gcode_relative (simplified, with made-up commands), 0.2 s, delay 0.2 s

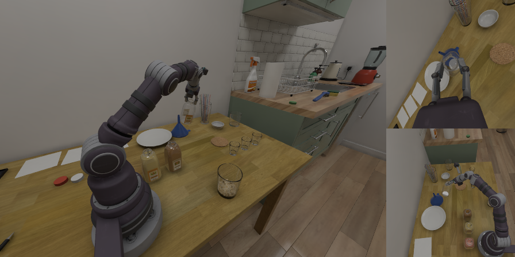R 348 261 986, 29 64 -71, 73 -63 -27, 32. Camera 47 -262 1155, 45 76 -47, 86 -51 0

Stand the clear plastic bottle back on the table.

G91 G1 X-5.5 Y-6.4 Z-32.5 A-3.8 B-1.1 C3.5 S22.9
